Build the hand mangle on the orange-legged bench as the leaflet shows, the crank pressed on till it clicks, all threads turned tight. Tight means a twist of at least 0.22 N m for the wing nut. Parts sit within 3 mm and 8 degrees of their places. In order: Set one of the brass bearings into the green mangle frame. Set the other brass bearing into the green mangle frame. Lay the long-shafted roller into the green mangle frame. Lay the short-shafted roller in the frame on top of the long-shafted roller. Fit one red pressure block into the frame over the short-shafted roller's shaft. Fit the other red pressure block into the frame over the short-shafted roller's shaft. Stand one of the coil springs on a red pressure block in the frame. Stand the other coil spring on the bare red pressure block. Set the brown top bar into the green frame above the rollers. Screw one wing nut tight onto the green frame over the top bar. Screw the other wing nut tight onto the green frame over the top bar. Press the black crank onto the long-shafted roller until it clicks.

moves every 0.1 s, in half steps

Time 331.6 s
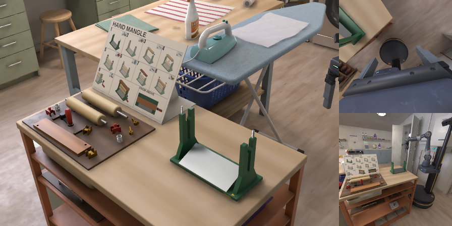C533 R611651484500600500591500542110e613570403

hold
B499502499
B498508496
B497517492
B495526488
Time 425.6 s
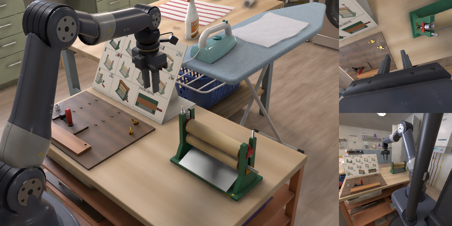C533 R477663532500600500569500428031e433582464

R410524550500502500500
R412528550
R412530548
R412530550502502502500
R412530550
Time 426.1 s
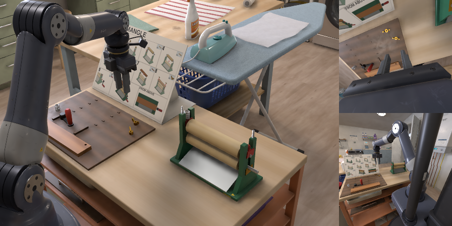C533 R453671546500600500568500427031e425584472

R414530548502502500500
R414530548
R414530548
R414530548500502502500
R412530548
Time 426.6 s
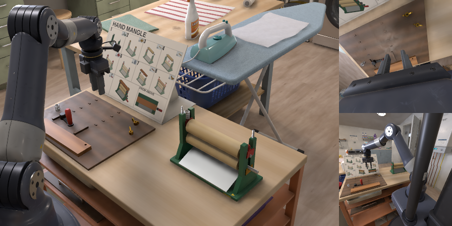C533 R429680560500600499567499425031e416589482

R412530548502502500500
R414530548502502500500
R416530548
R416530548500502502500
R414530548
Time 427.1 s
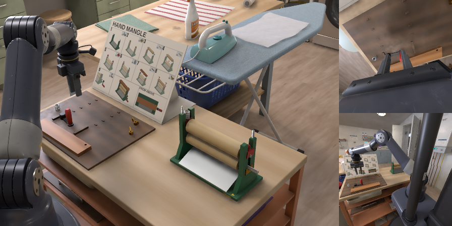C533 R405689574500600499565499424031e407599494

R416530546502502500500
R424528540502502500500
R432526536
R446522530
R458522524
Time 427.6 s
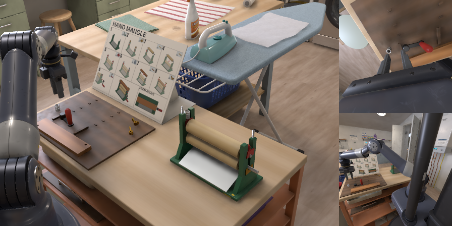C533 R387696584500600500565500424031e397613503

R474520512
R488520506
R496512500
hold
R500498498500502500500
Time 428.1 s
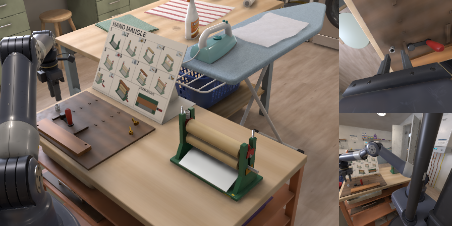C533 R384700586500600500565500424031e395617505

hold
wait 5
R502498496
hold
hold
hold
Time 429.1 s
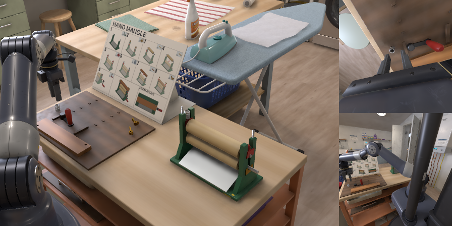C533 R385700586500600500564500423031e395617505

R496514504
R492532510
R492546508
R494546504502500500500
R496536502
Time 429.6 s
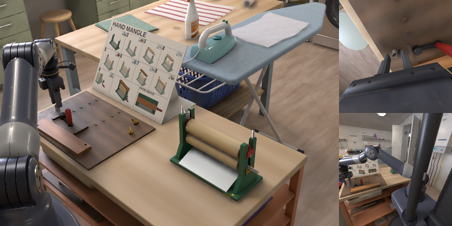C533 R383710588500600500564500423031e394623508

R498524498
R500512498
hold
hold
R502496498500500500469
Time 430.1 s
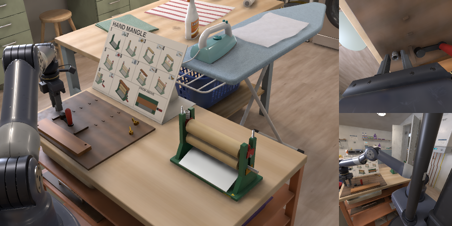C533 R383712588500600500564500423031e394625509

hold
hold
hold
hold
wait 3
R500478498
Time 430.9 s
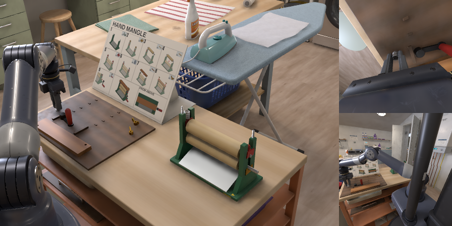C533 R383712588500600500564500423018e394625509

R504456496
R520438484
R540434470500498500500
R562440454
R580452442
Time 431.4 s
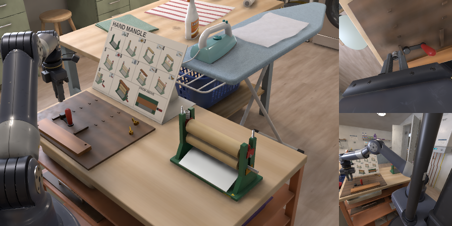C533 R391698582500600501565500424018e399611502

R586464438500498500500
R588468436
R590468436
R588468436498498500500
R588470436
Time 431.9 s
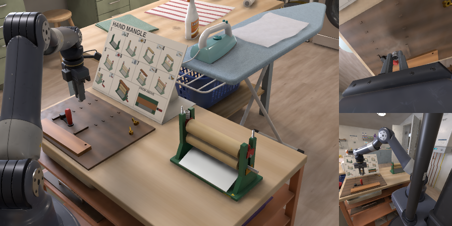C533 R415689566500600501566501425018e410595489

R590470436
R590468436
R588468436500498500500
R588470436
R590470436
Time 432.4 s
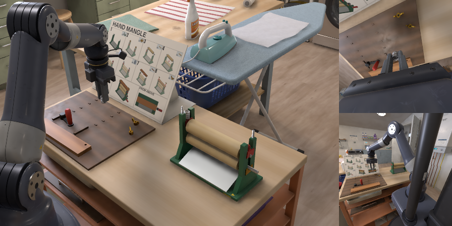C533 R439681549499600501567501426018e419585476

R590470436498498498500
R590468436
R588470438
R588470436500498500500
R588470436
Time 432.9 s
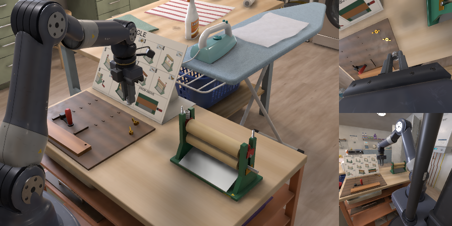C533 R463674533499600500568501427018e427580465

R588470436
R588470436
R588470438
R588470438500498500500
R588470438
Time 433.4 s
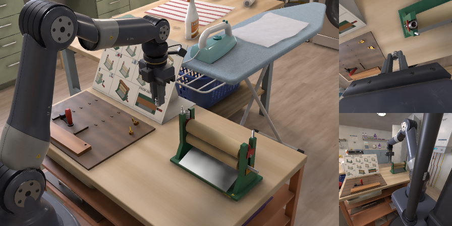C533 R487666516499600501569501427018e434579457

R588470436498498498500
R588472436498498498500
R588476436
R590478434
R590484436500498500500
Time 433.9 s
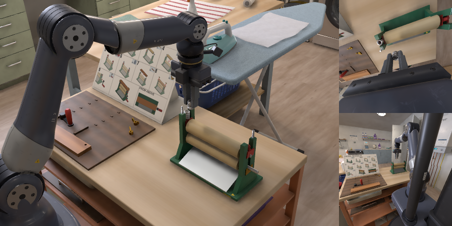C533 R512659499499600500570501428018e444582452

R590490436
R592496434
R588498436
R582500440500498498500
R572502446
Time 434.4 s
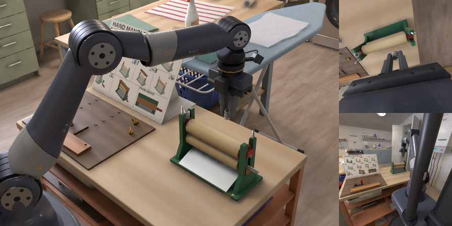C533 R536657483499600501571501429018e459590448

R562506456
R548508464
R528514478
R514518488
R504512496
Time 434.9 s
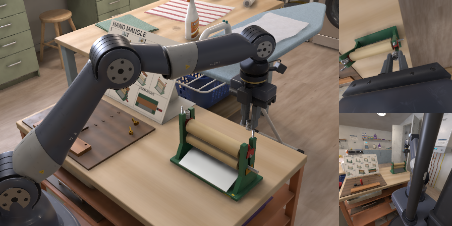C533 R547661475500600501571501430018e468597447

hold
hold
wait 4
R496500500
hold
hold
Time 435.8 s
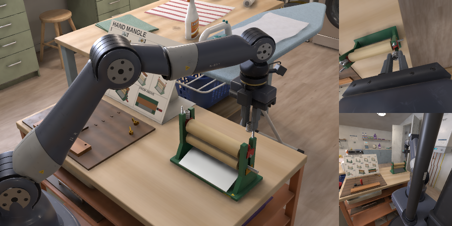C533 R547662475500600501571500430018e468597447

hold
R500504502
R500512504
R500524504
R498534500
R498542498
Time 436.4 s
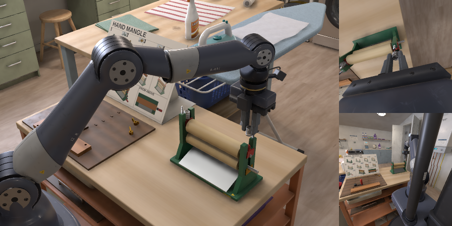C533 R547667476500600500571501430018e468598447

R498542498500500498500
R498536500
R498526500
R496518496
R494512494
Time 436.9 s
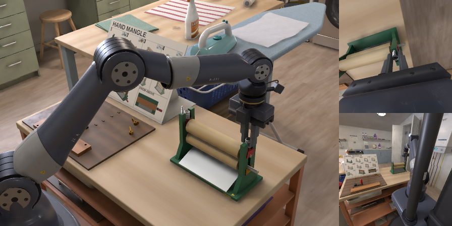C533 R547676475501600500571500430018e469599447

R494506496
R498502498500500500510
R498500498500500500508
hold
hold
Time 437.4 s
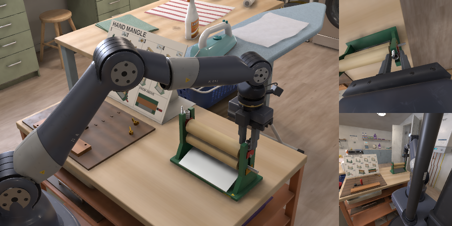C533 R547677475501600500571500430026e469599447

hold
hold
R498478500
R496456500500498500500
R482434506500490500500
R464426516500482500540
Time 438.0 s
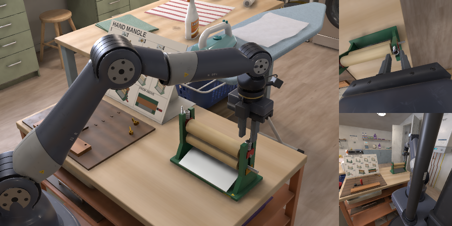C533 R546669476500600500573500432026e467596447

R434444528500476500540
R408476538500472502540
R396498543500470502537
R398512543500470502500
R400518543500470502500
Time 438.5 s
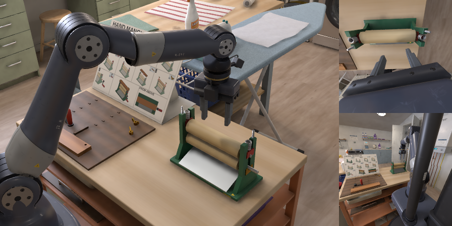C533 R523663486500600500588500453063e450584448

R398520543502470502500
R398520543502470502500
R398520543500470502500
R398522543500470500500
R398522543500470500500
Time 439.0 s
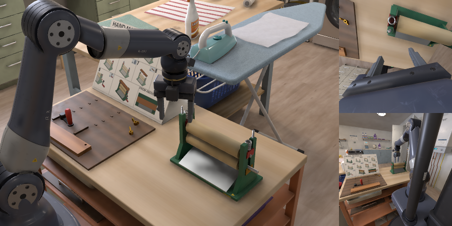C533 R495669498499600500598501479073e436577449

R398522543500468502500
R400522543500470502500
R400520543502470502500
R400520543502470502500
R400522543500470502500
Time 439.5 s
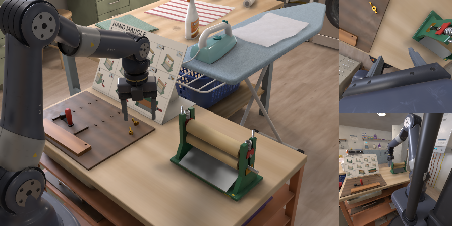C533 R468675510499600500600501508073e425575452

R398522543500470502500
R400522543500470502500
R400522543500470502500
R400522543500470502500
R400522541500470502500
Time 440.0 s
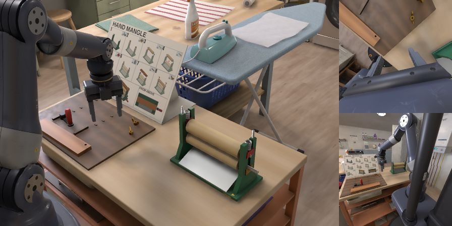C533 R441682522498600498593502535073e417575458

R400522543500470504500
R400522543500470504500
R402522543502470502500
R402522541502470502500
R410520540500472502500
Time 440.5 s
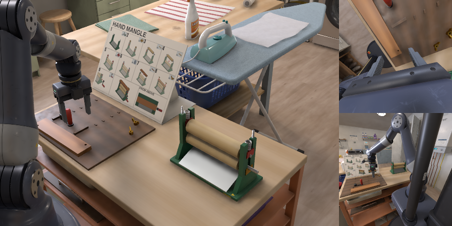C533 R413688534497600498580504560073e409579468

R418518536500474502500
R434518530500480502500
R450518522500484502500
R468520512502490500500
R482520506502494500500
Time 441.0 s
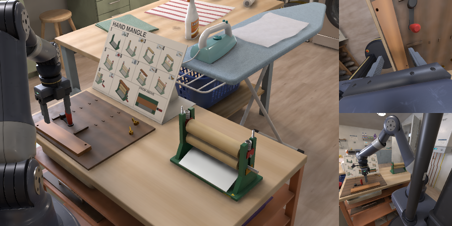C533 R397694542498600497568504574073e402584476

R494512500
R500504500
hold
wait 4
R502498496
hold
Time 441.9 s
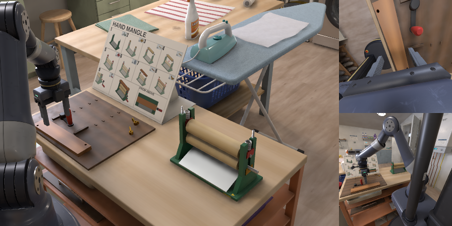C533 R396696542497600497567504574073e402585478

R502500498
hold
hold
R500514498
R500532498
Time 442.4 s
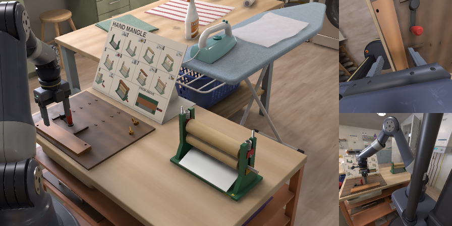C533 R396697542497600497567504574073e402585478

R500550498502500500500
R500556500
R500552500
R500544498
R500532496
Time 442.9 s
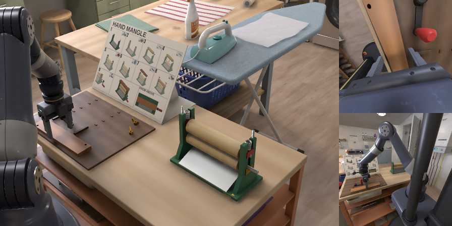C533 R396711543497600498567504574073e402591485

R500522498
R500510498
hold
hold
R502498498500502500460
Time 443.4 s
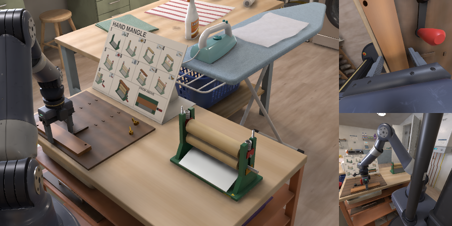C533 R396714542497600498567503574073e401593487

R502500498500502500460
R500500498500500500460
R500498498500500500460
R500498498500500500460
R500498498500500500490
R500498498500500500490
R500498498500500500490
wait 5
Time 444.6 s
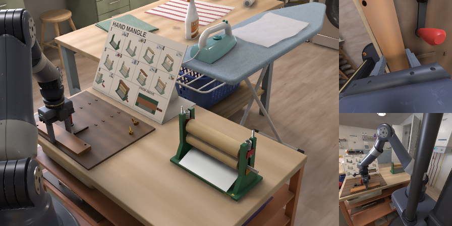C533 R396714542497600498567504574056e401593487

R502478498
R502456498
R508432498
R518416492
R544416484
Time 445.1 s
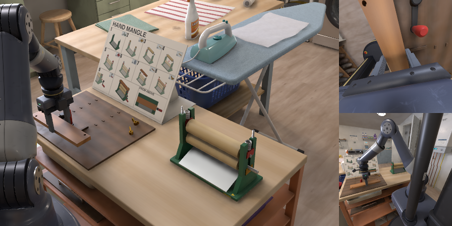C533 R398701542497600498567503574056e403586480

R570428476502500500500
R588444470
R594456466500502498500
R598464465
R598464465
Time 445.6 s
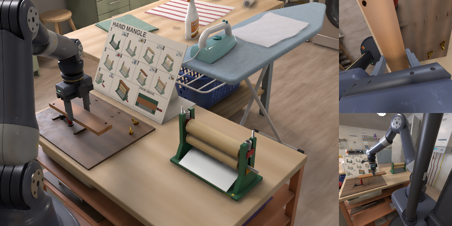C533 R420687534498600498568503573056e412579467

R600464465
R598466465
R600466467500502498500
R600464467
R598464465
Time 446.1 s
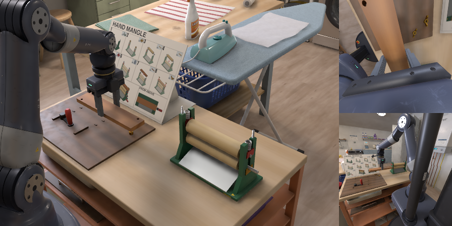C533 R447678525498600499569502573056e420576459

R598466465
R600466467502502498500
R598466467
R596464465
R598464465
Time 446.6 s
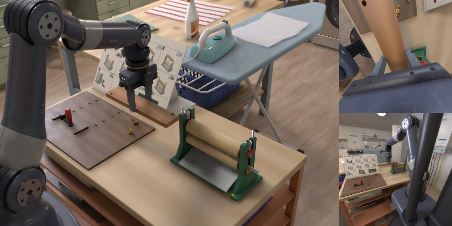C533 R474668516498600500569501572056e428576455

R598466467500502498500
R598468467
R598470465
R598474465
R600480465500502498500
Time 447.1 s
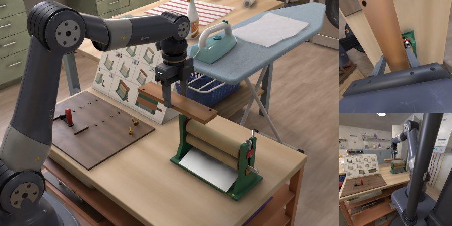C533 R501660507499600500570501572056e440580454

R600486465
R590494466
R582498470
R568504476
R552508480
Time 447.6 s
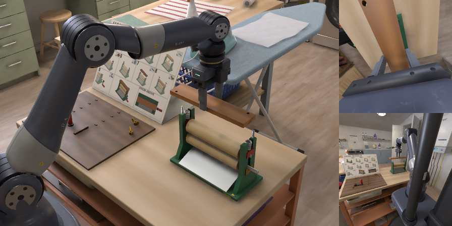C533 R525659499499600500570501571056e454589455

R530514488
R514516492
R504510496
R500502498
hold
hold
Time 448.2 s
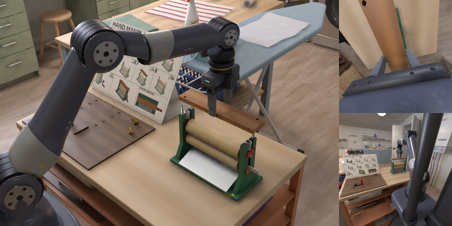C533 R529663498500600500570501571056e458592455

hold
hold
hold
R496498498
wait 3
R496498496
R492500494502502500500
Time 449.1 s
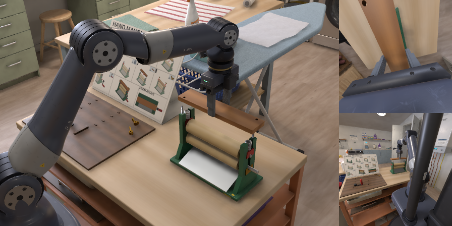C533 R529663498500600500570500571056e457591455

R490500490
R492500490
R492500490500500498500
R492500490
R490500490
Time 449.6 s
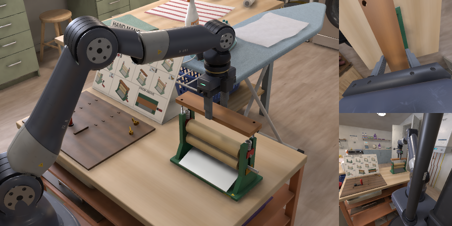C533 R527664495500600500571499571056e455589454

R494504494
R498508496
R500508498
R498508498
R498510498
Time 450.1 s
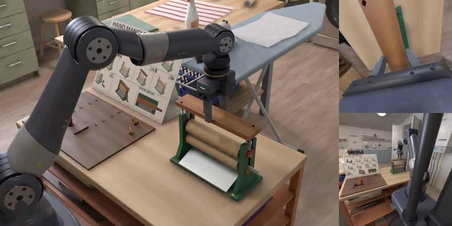C533 R526666495500600501571499571056e455588453

R498510498
R498512500
R498510498
R498510498
R498508498
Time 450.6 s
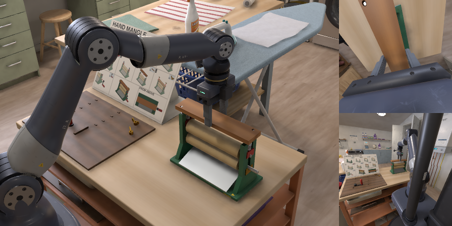C533 R526669495501600500571499571056e455589454

R498508498
R498510498
R498510498
R498508498
hold
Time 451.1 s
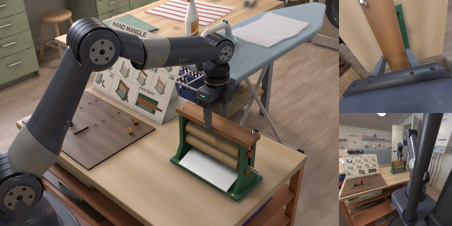C533 R526672495500600500571499571056e456590454

hold
R498498498
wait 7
R498498498500500500513
hold
hold
hold
hold
hold
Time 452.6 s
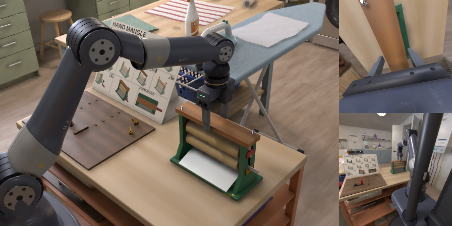C533 R526672495500600500571500571069e456590454

R498480500
R492464504500502500500
R466458522500506500500
R440464540500512500460
R422474554500514500500
